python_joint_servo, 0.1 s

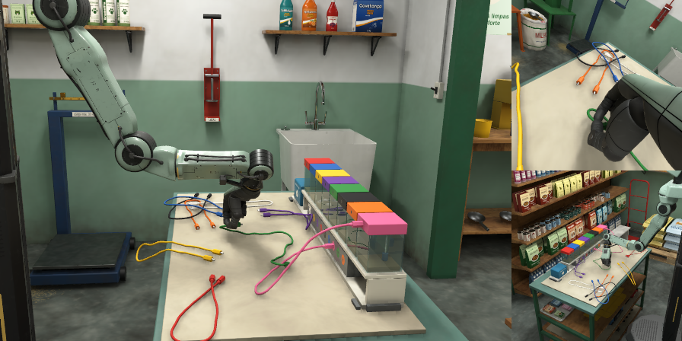R joints 20 20 71 34 -107 -96, 513 -52 48, -17 1 -98, 9 100 -1, 0, tips 23 47 129, 25 62 130, 8 54 76, -14 51 67. Torso joints 821. Base. Camera 31 -1440 595, 37 90 -24, 93 -37 2
arm.servo_j([0.354, 0.341, 1.241, 0.600, -1.876, -1.680])
arm.gripper.move(0.000)
arm.move_thumb(0.023, 0.047, 0.129)
arm.move_index(0.025, 0.062, 0.130)
arm.move_middle(0.008, 0.054, 0.076)
arm.move_ring(-0.014, 0.051, 0.067)
torso.move(0.821)
base.move(0.000, 0.000, 0.000)

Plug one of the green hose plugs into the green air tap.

arm.servo_j([0.269, 0.408, 1.055, 0.587, -1.772, -1.757])
arm.move_thumb(0.027, 0.074, 0.110)
arm.move_index(0.031, 0.038, 0.111)
arm.move_ring(-0.014, 0.051, 0.068)
